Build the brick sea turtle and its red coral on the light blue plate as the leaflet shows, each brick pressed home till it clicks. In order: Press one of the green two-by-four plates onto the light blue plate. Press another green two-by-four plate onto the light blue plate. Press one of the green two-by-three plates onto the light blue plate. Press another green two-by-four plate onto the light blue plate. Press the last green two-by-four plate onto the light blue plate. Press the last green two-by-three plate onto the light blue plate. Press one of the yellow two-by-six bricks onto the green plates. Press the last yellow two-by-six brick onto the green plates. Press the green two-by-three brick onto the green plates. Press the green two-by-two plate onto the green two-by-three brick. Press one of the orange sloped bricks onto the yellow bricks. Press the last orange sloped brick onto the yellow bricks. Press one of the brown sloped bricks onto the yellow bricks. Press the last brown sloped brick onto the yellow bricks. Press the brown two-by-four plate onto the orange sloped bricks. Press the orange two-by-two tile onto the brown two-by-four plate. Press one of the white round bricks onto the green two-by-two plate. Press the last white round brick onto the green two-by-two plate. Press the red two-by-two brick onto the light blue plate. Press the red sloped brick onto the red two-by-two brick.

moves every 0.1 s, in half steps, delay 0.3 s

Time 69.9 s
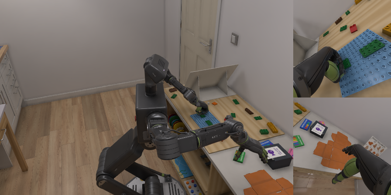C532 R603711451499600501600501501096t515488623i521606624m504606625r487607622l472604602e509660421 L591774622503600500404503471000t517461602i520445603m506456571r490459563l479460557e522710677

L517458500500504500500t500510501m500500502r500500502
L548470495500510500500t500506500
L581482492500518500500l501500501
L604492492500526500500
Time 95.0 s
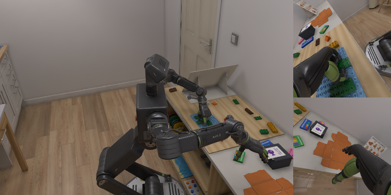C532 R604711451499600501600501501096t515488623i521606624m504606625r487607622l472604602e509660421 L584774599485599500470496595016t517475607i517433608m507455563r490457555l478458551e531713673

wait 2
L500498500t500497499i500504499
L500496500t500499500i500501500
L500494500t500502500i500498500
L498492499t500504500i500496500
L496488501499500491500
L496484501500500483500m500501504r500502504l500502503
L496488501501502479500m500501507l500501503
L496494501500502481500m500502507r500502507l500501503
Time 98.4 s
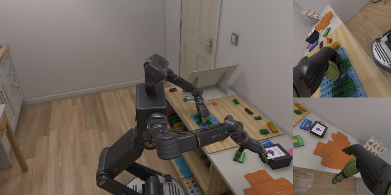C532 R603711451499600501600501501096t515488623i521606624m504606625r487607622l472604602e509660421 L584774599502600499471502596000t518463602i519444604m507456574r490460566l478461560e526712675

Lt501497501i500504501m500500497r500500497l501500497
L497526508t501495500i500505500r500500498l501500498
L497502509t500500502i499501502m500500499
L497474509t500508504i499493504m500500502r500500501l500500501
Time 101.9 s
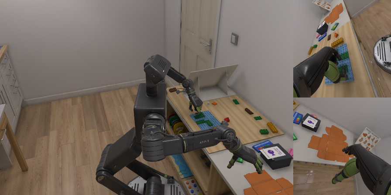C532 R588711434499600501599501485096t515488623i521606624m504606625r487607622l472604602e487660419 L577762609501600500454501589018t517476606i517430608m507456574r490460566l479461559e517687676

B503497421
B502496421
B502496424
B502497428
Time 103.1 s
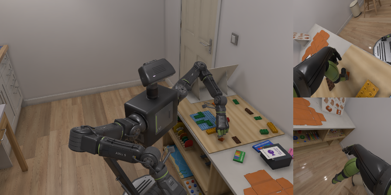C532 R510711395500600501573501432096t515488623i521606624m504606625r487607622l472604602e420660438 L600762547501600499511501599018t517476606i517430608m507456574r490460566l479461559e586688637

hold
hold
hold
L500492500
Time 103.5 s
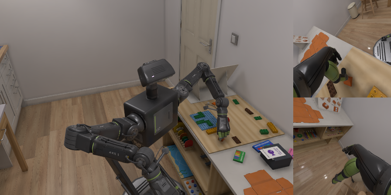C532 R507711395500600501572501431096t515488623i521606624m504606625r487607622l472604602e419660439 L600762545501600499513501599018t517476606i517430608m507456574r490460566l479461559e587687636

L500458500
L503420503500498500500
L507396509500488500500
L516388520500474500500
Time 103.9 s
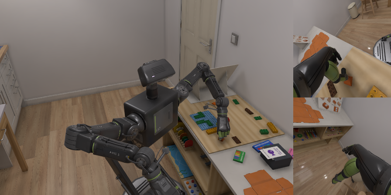C532 R507711395500600501572501431096t515488623i521606624m504606625r487607622l472604602e419660439 L600759545501600499513501599018t517476606i517430608m507456574r490460566l479461559e586687637

L531404545500462500500
L547430567500452500500
L559462580499450502500
L561488580500456500500
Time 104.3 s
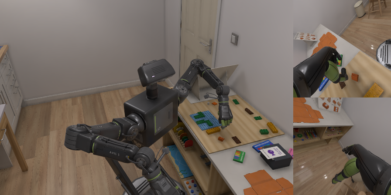C532 R507711395500600501572501431096t515488623i521606624m504606625r487607622l472604602e419660439 L604737550502600499496501600018t517476606i517430608m507456574r490460566l479461559e575681643

L547510565500470500500
L532520541500482500500
L517516519
hold
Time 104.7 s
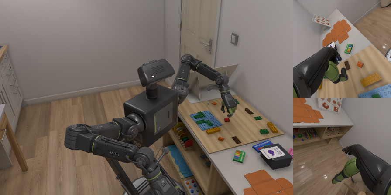C532 R507711395500600501572501431096t515488623i521606624m504606625r487607622l472604602e419660439 L615733566501600499466501594018t517476606i517430608m507456574r490460566l479461559e561676647

L501500498501498498500
hold
L500498500502500501500
hold
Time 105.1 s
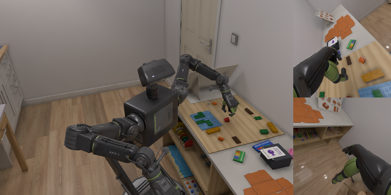C532 R507711395500600501572501431096t515488623i521606624m504606625r487607622l472604602e419660439 L617736568502600499462502592018t517476606i517430608m507456574r490460566l479461559e560675647

L501500498
hold
B500500502
B500500507
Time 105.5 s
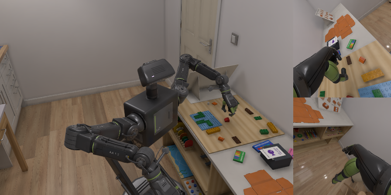C532 R507711395500600501572501431096t515488623i521606624m504606625r487607622l472604602e419660439 L617735568501600500462501592018t517476606i517430608m507456574r490460566l479461559e561675647

B500499512
B500499517
B500499522
B500499527
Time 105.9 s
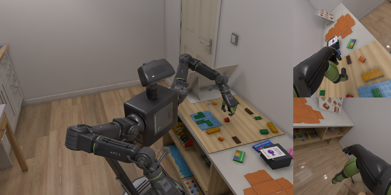C532 R510711395500600501573501432096t515488623i521606624m504606625r487607622l472604602e421660438 L617736570501600500460501592018t517476606i517430608m507456574r490460566l479461559e559675648

B499498532
B499498536
B500498541
B500498545
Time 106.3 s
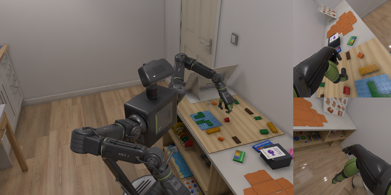C532 R521711397500600501578501438096t515488623i521606624m504606625r487607622l472604602e429660432 L614736579501600500453501588018t517476606i517430608m507456574r490460566l479461559e550675652

B500497549
B499497553
B499497558
B499497561
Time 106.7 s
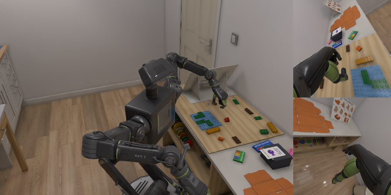C532 R539711401500600501586501449096t515488623i521606624m504606625r487607622l472604602e443660424 L607736594501600500442501581018t517476606i517430608m507456574r490460566l479461559e534675658

B500497564
B500497568
B500497571
B499496574
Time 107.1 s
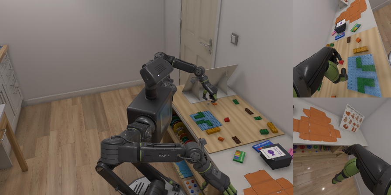C532 R562711410499600501594501465096t515488623i521606624m504606625r487607622l472604602e464660416 L594736613501600500428501570018t517476606i517430608m507456574r490460566l479461559e511675663

B499496577
B499496579
B500496581
B500496582
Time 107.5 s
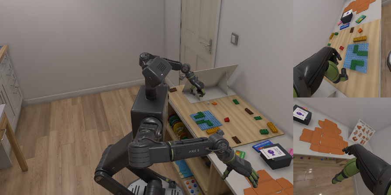C532 R588711427499600501599501486096t515488623i521606624m504606625r487607622l472604602e490660411 L575736632501600501415501552018t517476606i517430608m507456574r490460566l479461559e483675662

B500496584
B499495586
B499495587
B499496587
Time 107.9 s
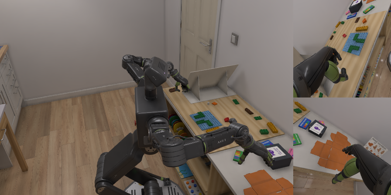C532 R611711453499600500599501511096t515488623i521606624m504606625r487607622l472604602e521660413 L549736648501600501405501530018t517476606i517430608m507456574r490460566l479461559e452675655

B500496588
B500495588
B499495588
B499496588
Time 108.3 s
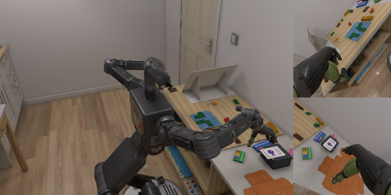C532 R629711485499600500593501536096t515488623i521606624m504606625r487607622l472604602e552660423 L517736657501600501400501504018t517476606i517430608m507456574r490460566l479461559e422675639

B500496587
B500496585
B499496585
B499496583
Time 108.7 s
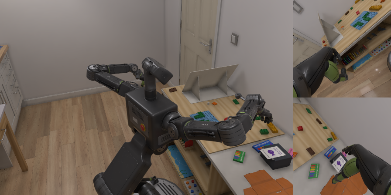C532 R637711520499600500581501559096t515488623i521606624m504606625r487607622l472604602e579660441 L485736658501600501402501478018t517476606i517430608m507456574r490460566l479461559e398675615

B499496582
B500496579
B500496576
B499496574
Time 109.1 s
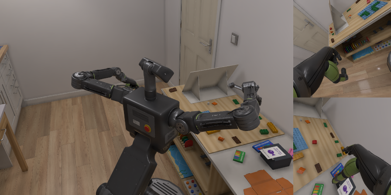C532 R636711556499600500563501577096t515488623i521606624m504606625r487607622l472604602e600660464 L455736651500600501411501454018t517476606i517430608m507456574r490460566l479461559e381675588

B499496571
B500496568
B500497565
L501500503500500500500 B499497561
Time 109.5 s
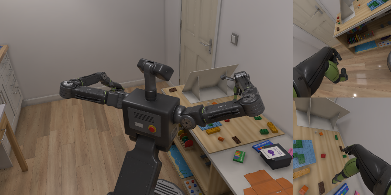C532 R628711586499600499545501590096t515488623i521606624m504606625r487607622l472604602e613660488 L430736638500600501423501436018t517476606i517430608m507456574r490460566l479461559e372675561

B499497558
B500497554
B500498550
B500498546
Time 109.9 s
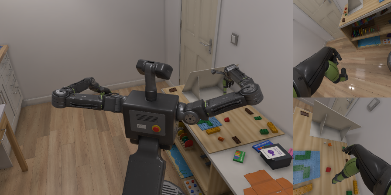C532 R617711609499600499527501596096t515488623i521606624m504606625r487607622l472604602e620660510 L412736624500600501437501423018t517476606i517430608m507456574r490460566l479461559e370675537

B499498541
L500498500 B499498536
B500498532
B500499528
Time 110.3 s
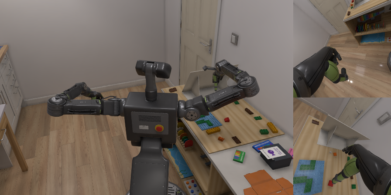C532 R605711625499600499513501599096t515488623i521606624m504606625r487607622l472604602e622660528 L401736611500600501448501415018t517476606i517430608m507456574r490460566l479461559e371675519

B500499522
B500499517
B500499513
B500500508
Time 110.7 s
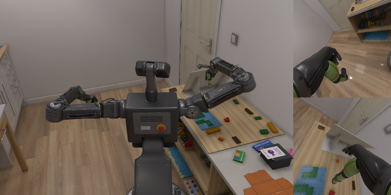C532 R597711634499600499505501600096t515488623i521606624m504606625r487607622l472604602e622660538 L395735603499600501455501410018t517476606i517430608m507456574r490460566l479461559e372675508

hold
hold
hold
B500499504
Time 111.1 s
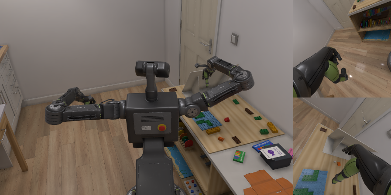C532 R595711636499600499502501600096t515488623i521606624m504606625r487607622l472604602e622660541 L393735600499600501458501409018t517476606i517430608m507456574r490460566l479461559e373675505

B499496511
B498495515
B499497510
hold
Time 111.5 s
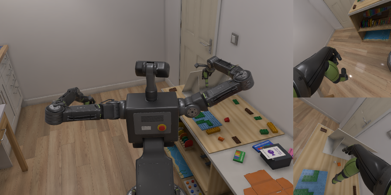C532 R593711638500600499501501600096t515488623i521606624m504606625r487607622l472604602e622660543 L392736598499600501459501409018t517476606i517430608m507456574r490460566l479461559e374675503

hold
hold
hold
hold
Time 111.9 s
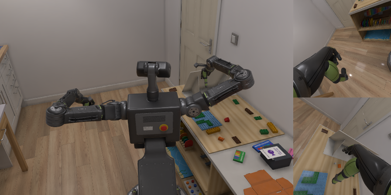C532 R593711639499600499499501600096t515488623i521606624m504606625r487607622l472604602e623660545 L392735596499600501461501408018t517476606i517430608m507456574r490460566l479461559e375675501

hold
R502502501 L502502501
R499514502e500514500 L499514502e500514500
R499530502e500532500 L499530502e500532500
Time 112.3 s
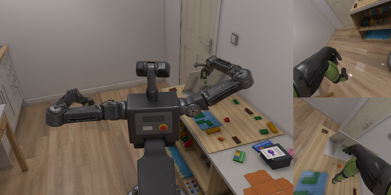C532 R593711639499600499499501600096t515488623i521606624m504606625r487607622l472604602e623660545 L392735596499600501461501408018t517476606i517430608m507456574r490460566l479461559e375675501

R500546500e500544500 L500544500e500544500
R500552500e502546501 L500552500e499544502
R499548502e502544501 L499548502e499540502
R499542502e500542500 L501540503e500540500
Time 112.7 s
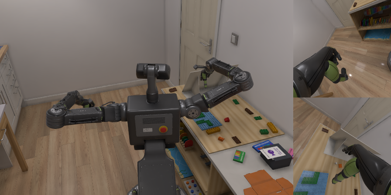C532 R593717639499600499499501600096t515488623i521606624m504606625r487607622l472604602e623665545 L392742596499600501461501408018t517476606i517430608m507456574r490460566l479461559e375681501

R501540503e500542500 L501540503e500544500
R502538501e500540500 L500538500e501542498
R500528500e498536499 L500528500e501538498
R499512502e498520499 L499512502e503524497
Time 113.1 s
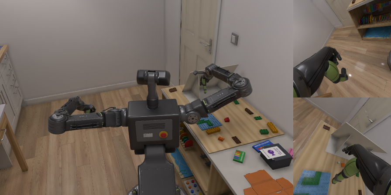C532 R593727639499600499499501600096t515488623i521606624m504606625r487607622l472604602e623675545 L392752596499600501461501408018t517476606i517430608m507456574r490460566l479461559e375690501

hold
hold
hold
hold
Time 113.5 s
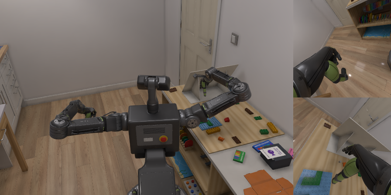C532 R592731639499600499499501600096t515488623i521606624m504606625r487607622l472604602e623680545 L392755596499600502461501408018t517476606i517430608m507456574r490460566l479461559e375695501

R497456497
R491412490
R466408463
R443436438
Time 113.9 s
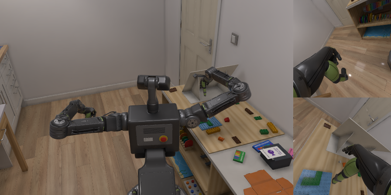C532 R592728639499600499499501600096t515488623i521606624m504606625r487607622l472604602e622679544 L392755596499600501461501408018t517476606i517430608m507456574r490460566l479461559e375695501

R441476433
R453508446
R476516471
R494508494
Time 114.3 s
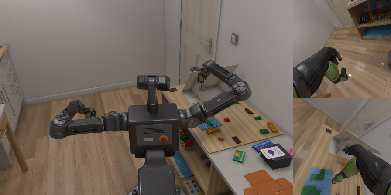C532 R583714627500600500499500600096t515488623i521606624m504606625r487607622l472604602e620674537 L392755596499600501461501408018t517476606i517430608m507456574r490460566l479461559e375695501

hold
hold
hold
hold
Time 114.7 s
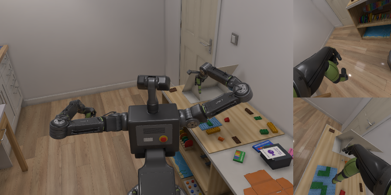C532 R580716624500600499499501600096t515488623i521606624m504606625r487607622l472604602e620675535 L392755596499600501461501408018t517476606i517430608m507456574r490460566l479461559e375695501

hold
R501500504
hold
hold
hold
